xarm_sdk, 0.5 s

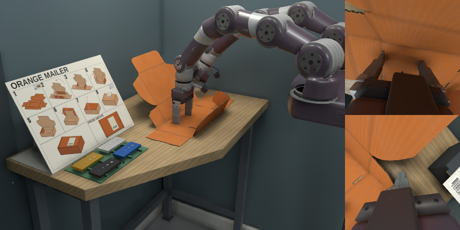R 669 -186 32, 40 32 -86, 83 -53 19, 0. L 561 67 15, 1 0 -100, 1 -100 0, 93. Base. Camera -79 1246 582, 46 -80 -39, -86 -51 1
right.set_servo_cartesian([669.0, -185.5, 32.3, 167.5, -28.3, 63.5])
right.set_gripper_position(0)
left.set_servo_cartesian([560.7, 66.8, 14.9, -179.8, -0.7, 0.4])
left.set_gripper_position(843)
base.move(0.0, 0.0, 0.0)

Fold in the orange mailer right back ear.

right.set_servo_cartesian([604.4, -162.4, 54.0, 170.4, -28.2, 62.4])
right.set_gripper_position(3)
left.set_servo_cartesian([556.7, 66.9, 1.0, -178.5, -0.4, 0.0])
left.set_gripper_position(850)
